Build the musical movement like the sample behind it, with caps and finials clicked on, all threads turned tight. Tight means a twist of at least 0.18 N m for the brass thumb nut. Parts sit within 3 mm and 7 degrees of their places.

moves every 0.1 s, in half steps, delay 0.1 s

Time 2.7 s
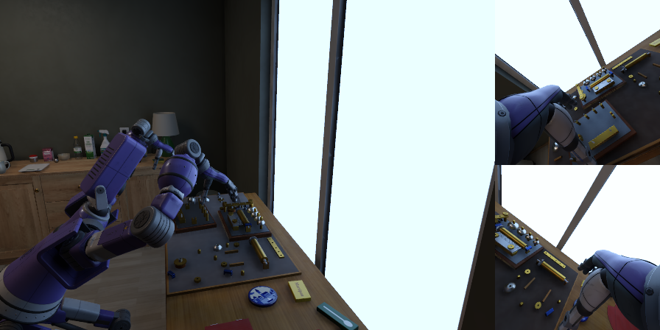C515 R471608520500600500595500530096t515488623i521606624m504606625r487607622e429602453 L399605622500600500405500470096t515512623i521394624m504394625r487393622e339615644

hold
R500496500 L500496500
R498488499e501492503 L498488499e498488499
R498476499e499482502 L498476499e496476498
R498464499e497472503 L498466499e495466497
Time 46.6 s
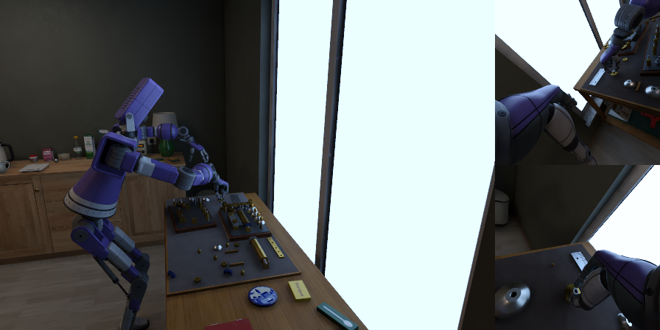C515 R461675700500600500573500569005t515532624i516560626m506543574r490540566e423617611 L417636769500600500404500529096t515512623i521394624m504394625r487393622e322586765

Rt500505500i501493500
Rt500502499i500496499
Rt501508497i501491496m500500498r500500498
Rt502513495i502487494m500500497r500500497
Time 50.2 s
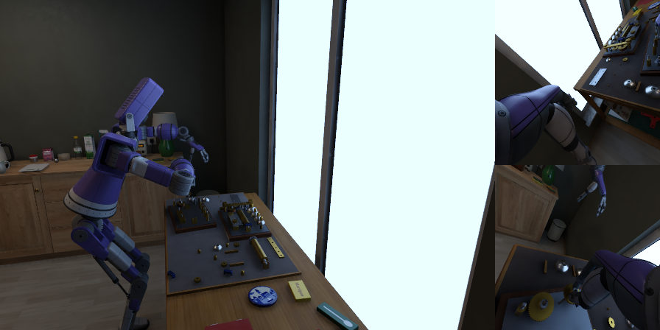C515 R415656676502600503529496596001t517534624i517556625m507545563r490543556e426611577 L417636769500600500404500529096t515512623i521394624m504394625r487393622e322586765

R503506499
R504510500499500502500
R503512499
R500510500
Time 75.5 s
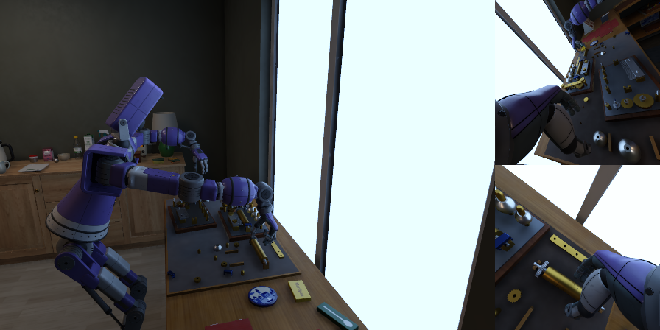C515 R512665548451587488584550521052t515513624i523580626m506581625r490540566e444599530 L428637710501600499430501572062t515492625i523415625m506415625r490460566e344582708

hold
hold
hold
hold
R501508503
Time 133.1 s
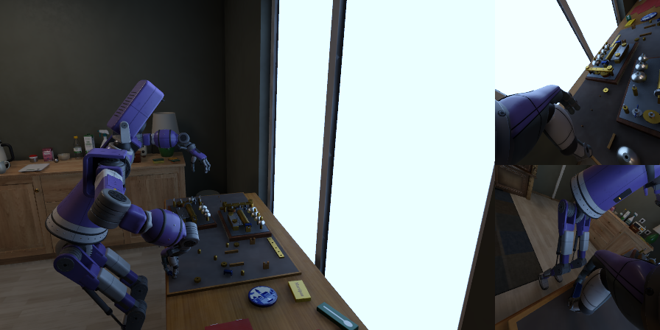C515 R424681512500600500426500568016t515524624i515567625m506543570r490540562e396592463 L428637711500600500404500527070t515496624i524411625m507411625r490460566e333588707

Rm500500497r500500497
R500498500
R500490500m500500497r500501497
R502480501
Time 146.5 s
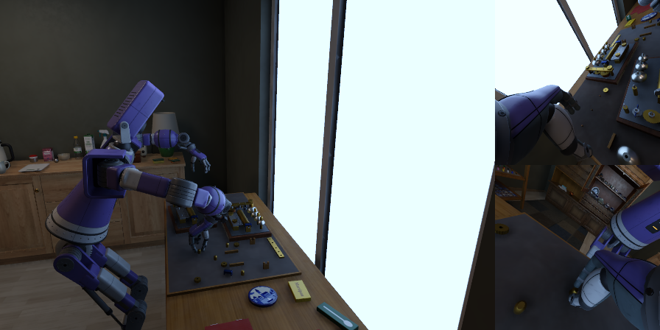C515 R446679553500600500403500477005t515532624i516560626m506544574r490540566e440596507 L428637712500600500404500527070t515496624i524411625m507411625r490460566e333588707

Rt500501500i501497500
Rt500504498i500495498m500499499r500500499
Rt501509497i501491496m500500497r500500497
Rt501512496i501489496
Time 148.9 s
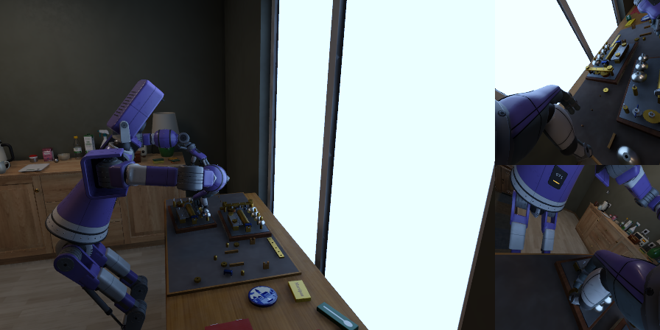C515 R442657602498600500416499555003t515534624i516557625m507545562r490543556e445588524 L428637712500600500404500527070t515496624i524411625m507411625r490460566e333588707

R494484603503550499500e504482548
R493490600502550501500e502480554
R493494605503550499500e498474565
R492500602503548499500e495474573
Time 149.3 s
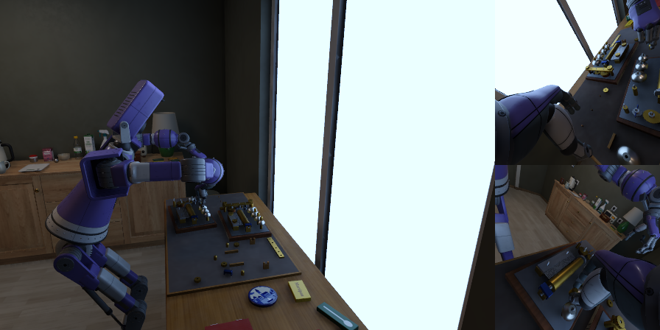C515 R441654624498600501442498581003t515534624i516557625m507545562r490543556e446584536 L428637712500600500404500527070t515496624i524411625m507411625r490460566e333588707

R492504598503548499500e490468575
R495508582501540498500e486470568
R497510560501530498500e486478560
R498512537501518498500e489486539
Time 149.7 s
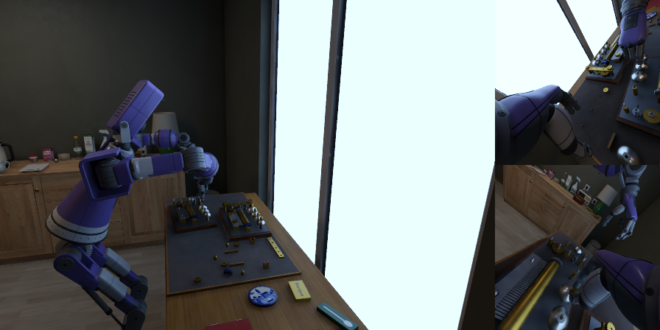C515 R439655644499600502470498595003t515534624i516557625m507545562r490543556e444578552 L428637712500600500404500527070t515496624i524411625m507411625r490460566e333588707

R500512520501510498500e493492521
Re497496512
hold
hold
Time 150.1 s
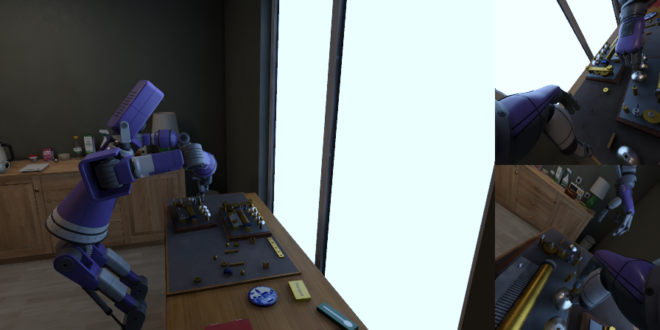C515 R439657648499600502477498597003t515534624i516557625m507545562r490543556e443577558 L428637712500600500404500527070t515496624i524411625m507411625r490460566e333588707

hold
hold
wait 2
R500504500
R500506500501500498500
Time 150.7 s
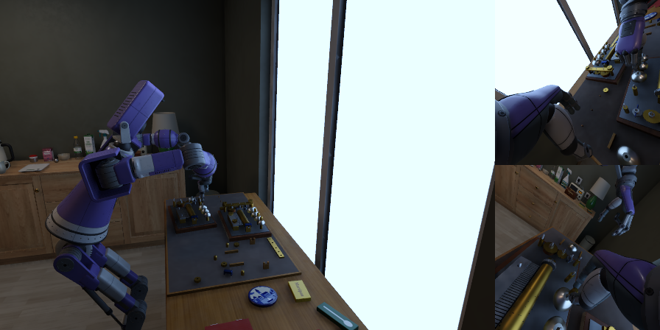C515 R439657648499600502477498597003t515534624i516557625m507545562r490543556e443576558 L428637712500600500404500527070t515496624i524411625m507411625r490460566e333588707

R500510500
R500512500
R500512500
R500510500
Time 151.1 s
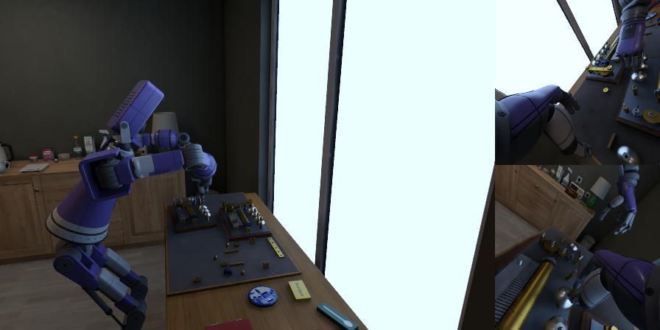C515 R439659648500600502477498597003t515534624i516557625m507545562r490543556e443577558 L428637712500600500404500527070t515496624i524411625m507411625r490460566e333588707

hold
hold
hold
R502502501t502511497
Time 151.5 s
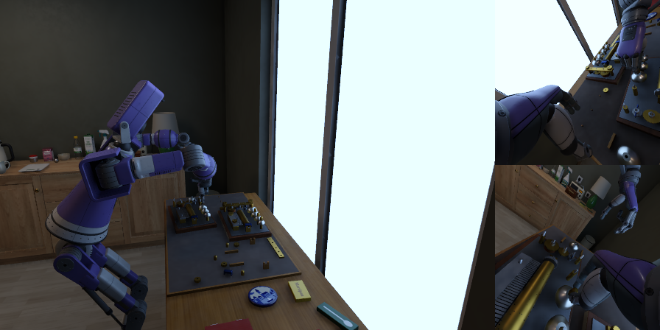C515 R439660648500600502477498597003t515534624i516557625m507545562r490543556e443578558 L428637712500600500404500527070t515496624i524411625m507411625r490460566e333588707

R502506501
R500508500
R500508500
R500506500
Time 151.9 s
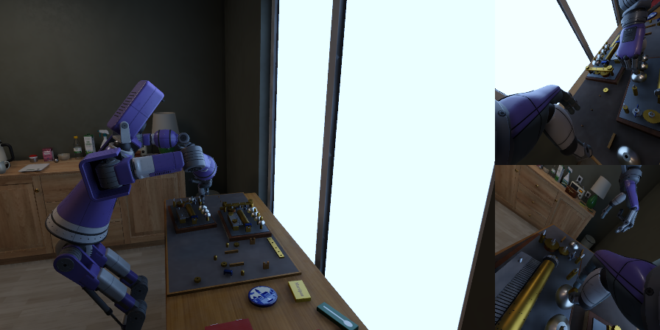C515 R439662648500600502477498597003t516534624i516557625m507545562r490543556e443579558 L428637712500600500404500527070t515496624i524411625m507411625r490460566e333588707

hold
hold
Rt500506498i501495498
Rt500499500i500499500
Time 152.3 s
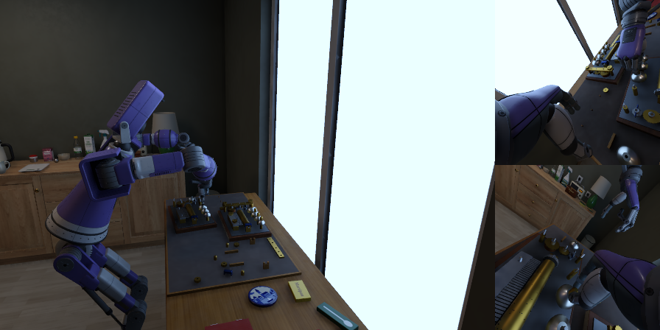C515 R439662648500600502477498597003t517534624i516557625m507545562r490543556e443579559 L428637712500600500404500527070t515496624i524411625m507411625r490460566e333588707

Ri500501500
Rt500498500i500501500
Rt500498500i500502500
Rt500497500i499503500
Rt500496500i499507500m500499504r500499504
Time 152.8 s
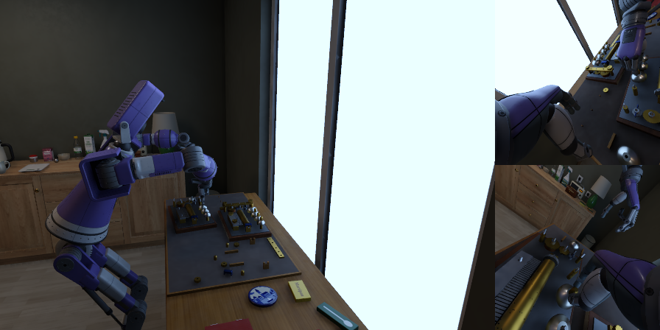C515 R439662648500600502477498597007t516531624i516560626m507545562r490543556e443580559 L428637712500600500404500527070t515496624i524411625m507411625r490460566e333588707

Rt499498500i499506500m500500505r500497506
Rt499499500m500499508r500498508
Ri500501500m499500505
Rm499501504r500500504
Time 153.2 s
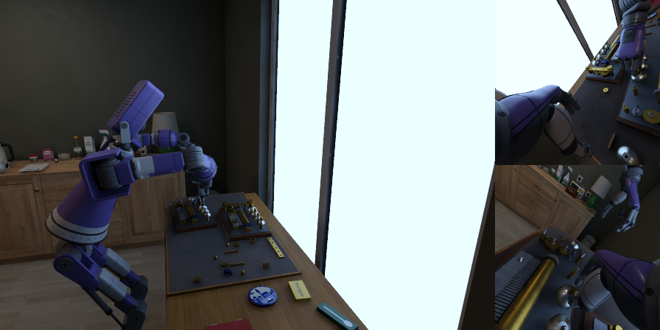C515 R439662648500600502477498597012t516528624i515566626m507544569r490540563e443580559 L428637712500600500404500527070t515496624i524411625m507411625r490460566e333588707

Rm500500502
R500498500m500500502r500500502
hold
R500492500m500500502
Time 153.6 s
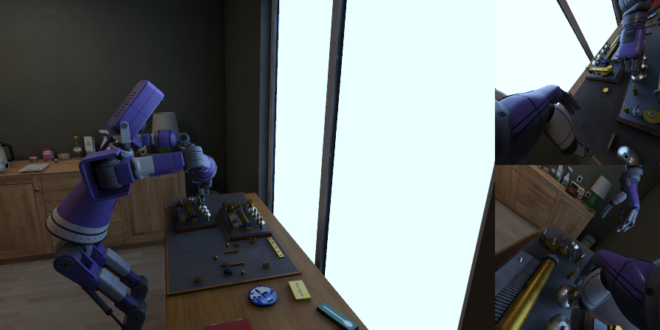C515 R439662648500600502477498597012t516528624i515566626m506544572r490540566e443580559 L428637712500600500404500527070t515496624i524411625m507411625r490460566e333588707

R500484500
R500476500
R500472500m500499501
R500472500
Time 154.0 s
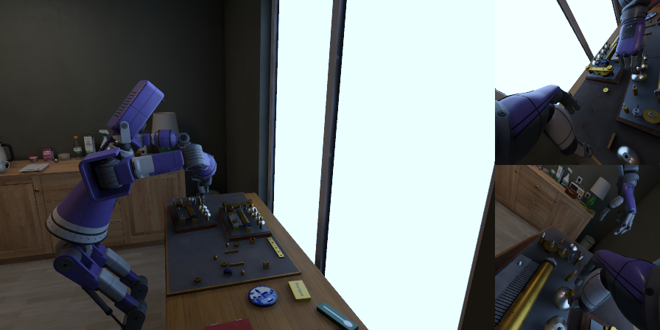C515 R439658648500600503477498597012t516528624i515566626m506544573r490540566e443578558 L428637712500600500404500527070t515496624i524411625m507411625r490460566e333588707

R500476500
R500482500e497484501
hold
hold
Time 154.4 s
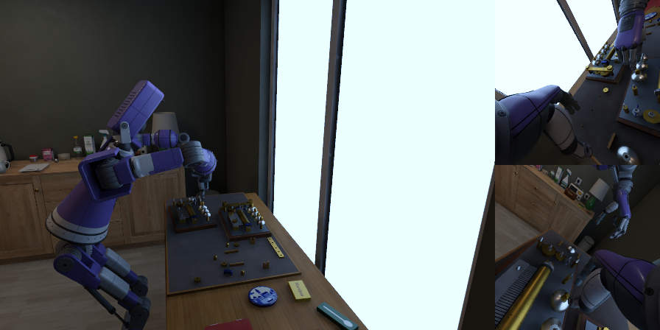C515 R439653648500600502477498597012t516528624i515566626m506543574r490540566e442574557 L428637712500600500404500527070t515496624i524411625m507411625r490460566e333588707

hold
B500500501
B499497508
B498492520
B497486535
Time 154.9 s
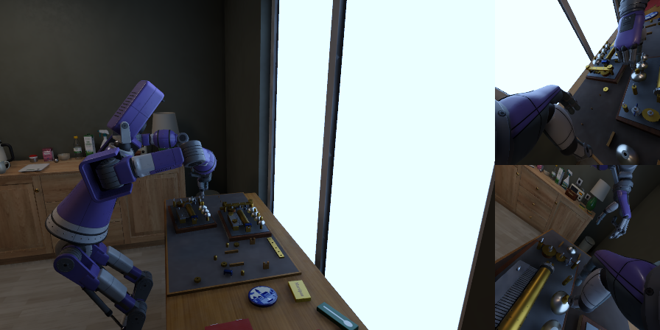C515 R438654649500600502475498597012t516528624i515566626m506543574r490540566e442574558 L426637712500600500403500526070t515496624i524411625m507411625r490460566e332588707

B496481548
B495477560
B495475566
B495473571
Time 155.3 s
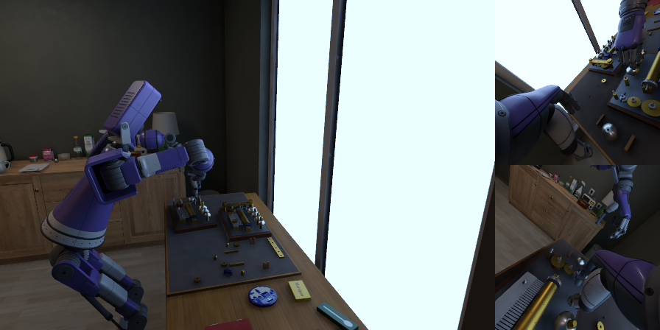C515 R427653654500600502461498592012t516528624i515566626m506543574r490540566e445574564 L404637715500600500401500510070t515496624i524411625m507411625r490460566e315588697

B495472571
B495473568
B495475565
B496478558
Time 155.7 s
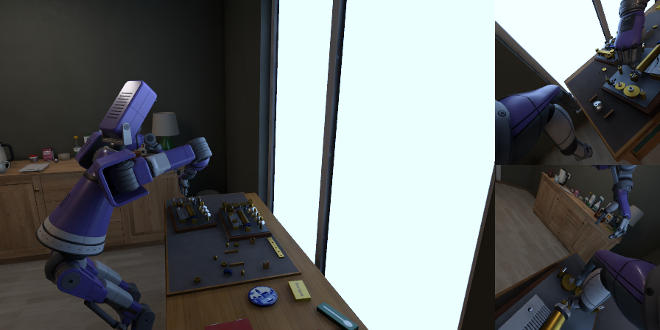C515 R410653659499600502442498581011t516528624i515566626m506543574r490540566e447574575 L375637713500600500401500489070t515496624i524411625m507411625r490460566e291588676

B497483545
B497488533
B498494518
hold
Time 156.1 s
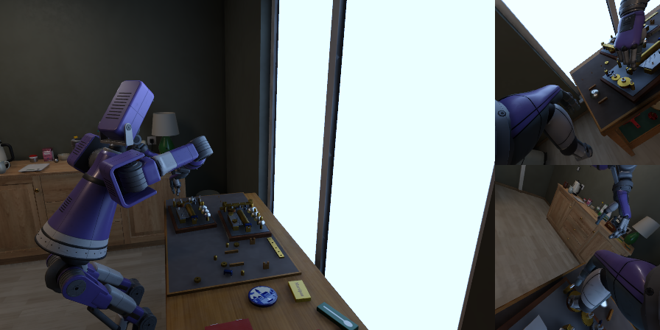C515 R400653660499600502432498573011t516528624i515566626m506543574r490540566e447574582 L358637710500600500403500476070t515496624i524411625m507411625r490460566e278588660

hold
hold
hold
hold
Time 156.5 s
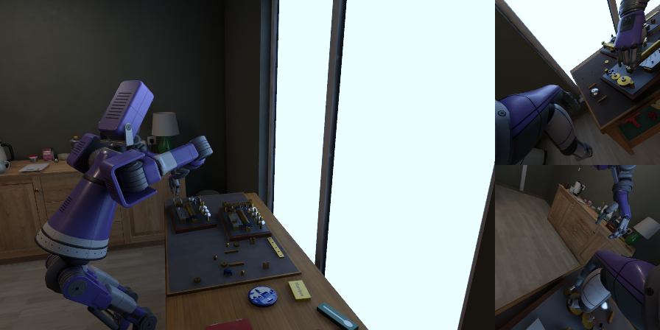C515 R399653660499600502432498573011t516528624i515566626m506543574r490540566e447574583 L358637710500600500403500476070t515496624i524411625m507411625r490460566e277588659

hold
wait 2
Rt499496501i499505501
Rt499485502i499517502
Rt499471501i499530500
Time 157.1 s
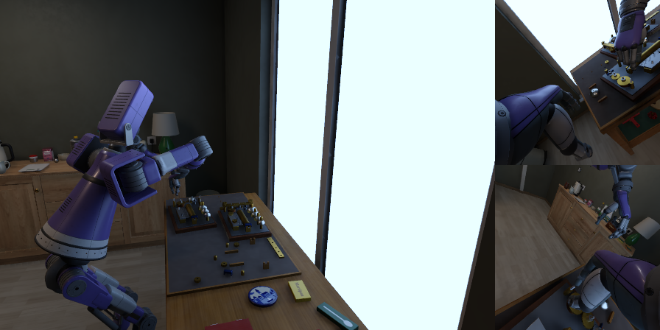C515 R399653660499600502432498573012t515528624i515567626m506543574r490540566e447574583 L358637710500600500403500476070t515496624i524411625m507411625r490460566e277589659

Rt500466498i500533497
Rt501473497i501523496
hold
hold
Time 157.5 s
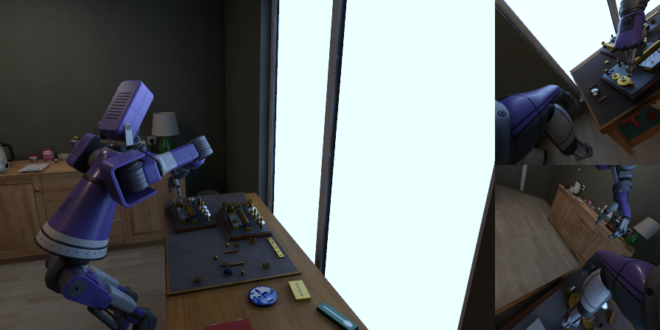C515 R399653660499600502432498573064t515493624i515602625m506543574r490540566e447574583 L358637710500600500403500476070t515496624i524411625m507411625r490460566e277588659

hold
hold
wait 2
R510500493500504500500
R520500485500510500500t500507502i500491502e513490486
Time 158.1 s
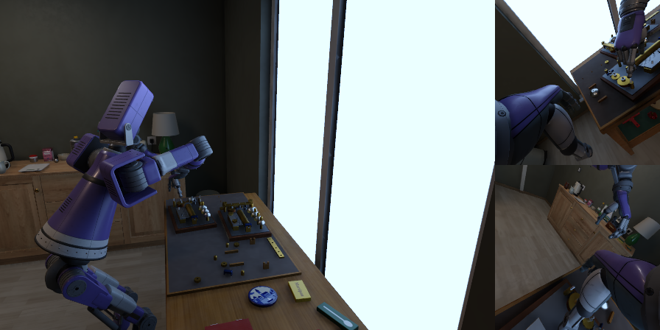C515 R399653660499600502432498573072t515488623i515605624m506543574r490540566e447574583 L358637710500600500403500476070t515496624i524411625m507411625r490460566e277588659

R536502475500516500500t500513502i500486502e525488470
R551504462500522500500t500515500i500483496e533484458
R564500452500528500500t500511498i500488492e535476448
R574502444498534499500t499508493i500489485e535468439
